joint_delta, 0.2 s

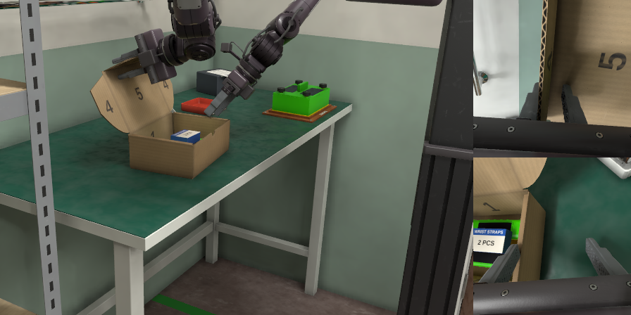R joints 62 54 -114 104 -2 -30 106, 476 -152 84, 56 29 -78, 17 -96 -24, 91. L joints 84 20 -130 93 0 -68 38, 621 60 215, 93 2 -37, -37 -1 -93, 26. Torso joints 857. Base. Camera -68 1155 458, 32 -89 -33, -93 -36 4

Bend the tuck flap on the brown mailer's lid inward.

R497486498488488484502500 L416588725539282554484499 B500500500
